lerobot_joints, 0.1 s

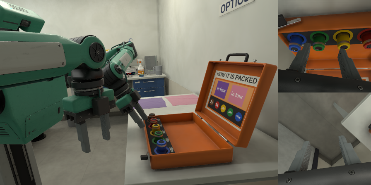R joints 113 56 -100 123 -74 91 -86, 463 -246 167, 0 0 -100, 48 88 0, 52. L joints 109 14 -104 111 73 -80 93, 554 -31 123, 51 2 -86, 9 99 7, 52. Torso joints 511. Base. Camera 622 -571 360, -13 96 -23, 99 12 -7
{"right_j1.pos": 113.4, "right_j2.pos": 56.5, "right_j3.pos": -99.8, "right_j4.pos": 122.9, "right_j5.pos": -73.9, "right_j6.pos": 91.5, "right_j7.pos": -85.6, "right_grip.pos": 47, "left_j1.pos": 108.6, "left_j2.pos": 14.0, "left_j3.pos": -103.7, "left_j4.pos": 111.0, "left_j5.pos": 72.9, "left_j6.pos": -79.9, "left_j7.pos": 93.4, "left_grip.pos": 47, "t1.pos": 511.3, "forward.pos": 0.0, "left.pos": 0.0, "turn_left.pos": 0.0}

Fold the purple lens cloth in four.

{"right_j1.pos": 113.8, "right_j2.pos": 49.1, "right_j3.pos": -102.0, "right_j4.pos": 121.8, "right_j5.pos": -73.8, "right_j6.pos": 86.8, "right_j7.pos": -65.2, "right_grip.pos": 47, "left_j1.pos": 109.9, "left_j2.pos": 20.6, "left_j3.pos": -103.0, "left_j4.pos": 118.7, "left_j5.pos": 77.0, "left_j6.pos": -77.3, "left_j7.pos": 79.1, "left_grip.pos": 47, "t1.pos": 511.1, "forward.pos": 0.0, "left.pos": 0.0, "turn_left.pos": 0.0}
